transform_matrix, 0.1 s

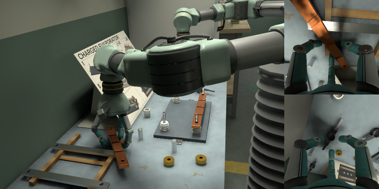R 580 -158 909, 0 0 -100, -28 96 0, 45, tips 0 -30 146, 26 15 147, -26 15 146. L 527 418 874, -3 12 -99, 64 76 7, 57, tips 0 37 146, 32 -19 147, -31 -18 146. Base. Camera 77 886 1289, 54 -74 -39, -82 -56 -8
right matrix: -0.959 -0.284 0.000 0.580 -0.284 0.959 -0.004 -0.158 0.001 -0.004 -1.000 0.909; gripper: 0.045; thumb: 0.000 -0.030 0.146; index: 0.026 0.015 0.147; middle: -0.026 0.015 0.146
left matrix: -0.766 0.642 -0.031 0.527 0.634 0.763 0.122 0.418 0.102 0.074 -0.992 0.874; gripper: 0.057; thumb: 0.000 0.037 0.146; index: 0.032 -0.019 0.147; middle: -0.031 -0.018 0.146
base: 0.000 0.000 0.000

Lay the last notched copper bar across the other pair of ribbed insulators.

right matrix: -0.959 -0.284 0.000 0.580 -0.284 0.959 -0.003 -0.158 0.001 -0.003 -1.000 0.909; index: 0.027 0.016 0.146
left matrix: -0.766 0.642 -0.030 0.527 0.635 0.763 0.122 0.418 0.101 0.074 -0.992 0.874; gripper: 0.050; thumb: 0.000 0.026 0.148; index: 0.028 -0.016 0.147; middle: -0.027 -0.016 0.146
